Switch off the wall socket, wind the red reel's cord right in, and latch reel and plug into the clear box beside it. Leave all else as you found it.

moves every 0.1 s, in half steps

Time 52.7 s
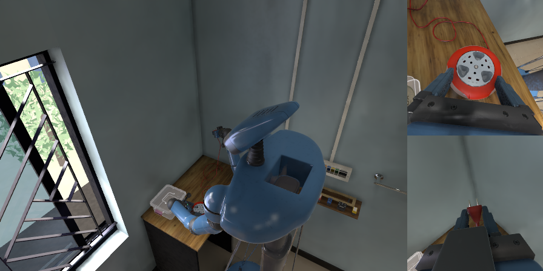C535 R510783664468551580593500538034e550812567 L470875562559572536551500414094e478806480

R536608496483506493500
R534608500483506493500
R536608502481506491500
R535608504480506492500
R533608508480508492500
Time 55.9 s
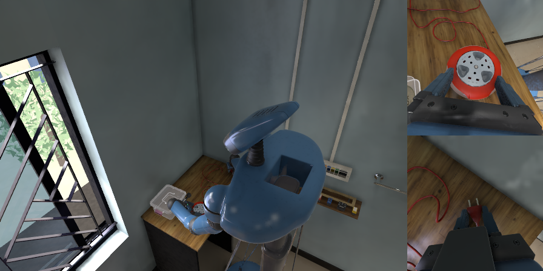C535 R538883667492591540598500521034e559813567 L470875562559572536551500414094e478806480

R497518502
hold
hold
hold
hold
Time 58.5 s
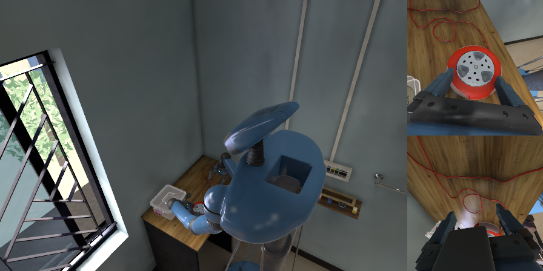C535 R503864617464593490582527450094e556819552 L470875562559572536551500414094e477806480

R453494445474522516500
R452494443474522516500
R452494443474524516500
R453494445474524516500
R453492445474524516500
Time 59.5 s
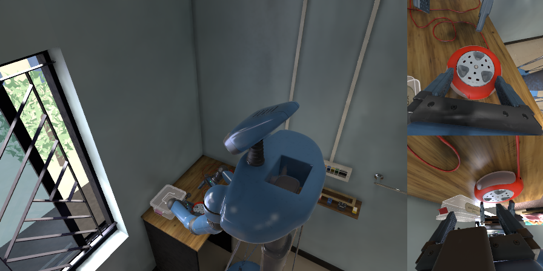C535 R479862585433570475546513412094e562823535 L470875562559572536551500414094e477806480

R466544460493506505500
R477542472497502502500
R488528487
hold
hold
hold
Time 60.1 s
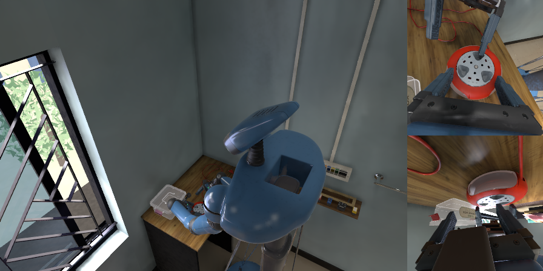C535 R475869580431568474545512411094e563823532 L470875562559572536551500414094e478806480

R498514504
R498524504
R498528504500500500500
R501526502
R503516488
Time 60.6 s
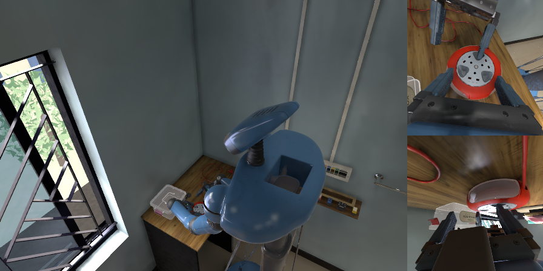C535 R475874580431568475545512411094e563823532 L470875562559572536551500414094e478806480

R505506472
R494504457
R479504454
R462504461
R448502476
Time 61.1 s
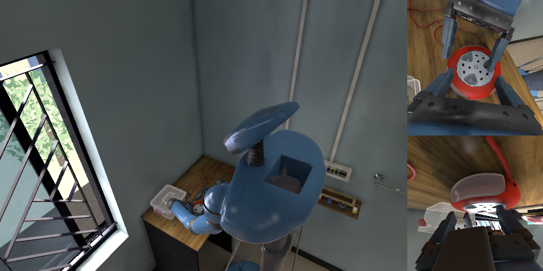C535 R472875569431568475545512411094e566823527 L470875562559572536551500414094e477806480

R443502499
R445502520
R456502539
R471502553
R493502559
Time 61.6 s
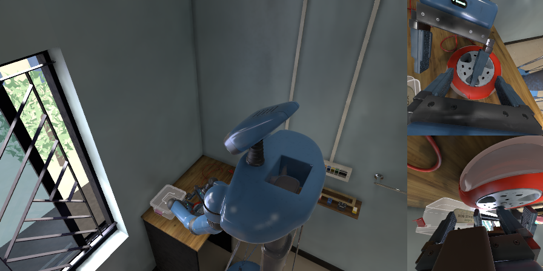C535 R460875575431568474545512411094e557822536 L470875562559572536551500414094e478806480

R514502557
R533504546
R545504532
R553504509
R552502487
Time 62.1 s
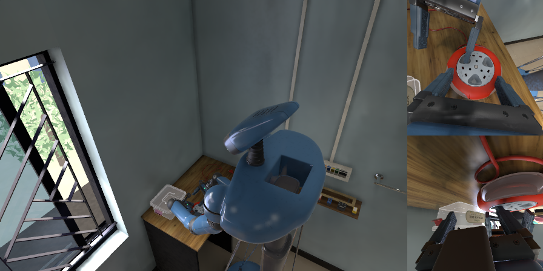C535 R469874584431568475545512411094e558822538 L470875562560572536551500414094e478806480

R540504466
R526504454
R506504447
R486504446
R465506454
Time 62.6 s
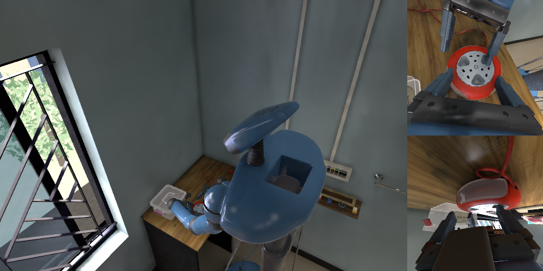C535 R475874572431568475544512411094e566823527 L470875562559572536551500414094e477806480

R449506470
R443504492
R442504512
R448502534
R463502551
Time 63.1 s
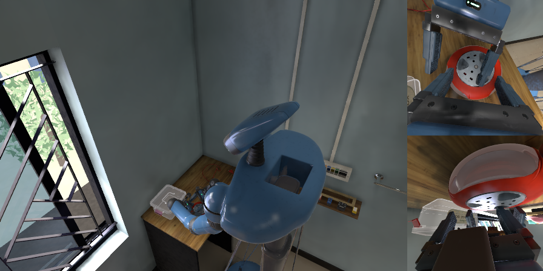C535 R462875571432568474545511412094e560823533 L470875562559572536551500414094e477806480

R483502562
R503502566
R527504555
R544504537
R552504514
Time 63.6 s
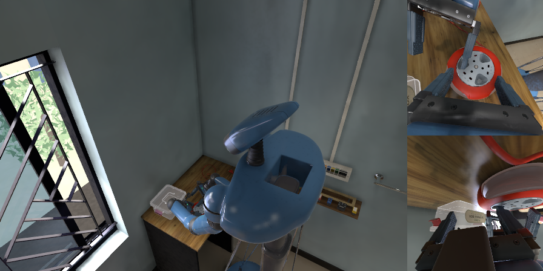C535 R466874584431568474545512411094e557822539 L470875562559572536552500414094e478806480

R553504494
R545504473
R531502458
R510502449
R490504445
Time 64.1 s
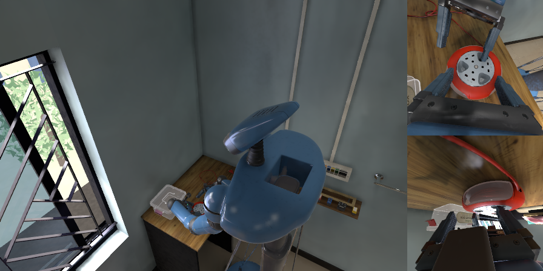C535 R476874576431568475544512411094e565823529 L470875562559572536552500414094e477806480

R469504453
R452504468
R442504488
R441502508
R451502531
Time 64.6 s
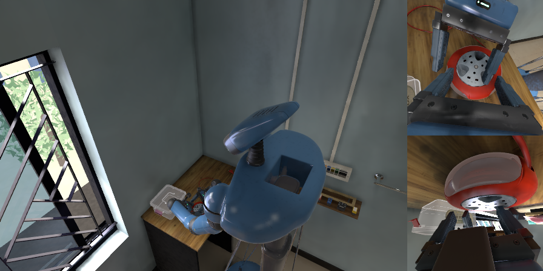C535 R464875569431568474545512411094e563823531 L470875562559572536552500414094e478806480

R463502548
R483502559
R502502558
R517502547
R523502533
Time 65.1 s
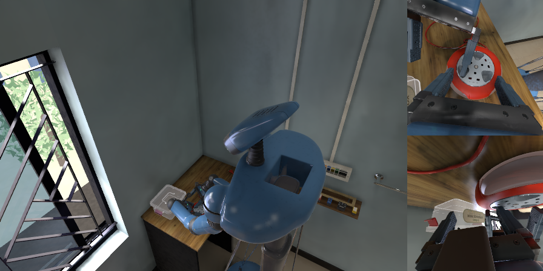C535 R462874582431568474545512411094e555821539 L470875562559572536552500414094e478806480

R516504516
hold
hold
hold
R513502508
